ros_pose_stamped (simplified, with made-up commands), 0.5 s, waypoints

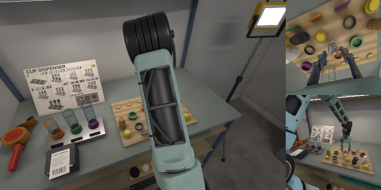R 543 -153 87, 13 -1 -99, 9 100 0, 55. Base. Camera -1 105 692, 71 -27 -65, -36 -93 0
pose: {position: {x: 0.5428, y: -0.1526, z: 0.0869}, orientation: {x: 0.046, y: 0.997, z: -0.003, w: 0.066}}
gripper: {position: 0.0552}
base: {forward: 0.0000, left: 0.0000, turn_left: 0.000}

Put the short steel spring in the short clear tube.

pose: {position: {x: 0.5433, y: -0.1527, z: 0.0869}, orientation: {x: 0.050, y: 0.997, z: -0.005, w: 0.066}}
gripper: {position: 0.0303}
base: {forward: 0.0005, left: 0.0004, turn_left: 0.000}
